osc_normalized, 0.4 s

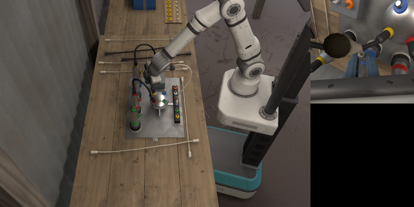R 549 154 1000, 37 -25 -90, -52 74 -42, 14. Base. Camera 228 1122 2057, 18 -61 -77, -96 -28 0

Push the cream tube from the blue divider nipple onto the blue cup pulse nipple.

[0.000, 0.007, 0.006, 0.000, 0.000, 0.000, 1.00, 0.000, 0.000, 0.000]
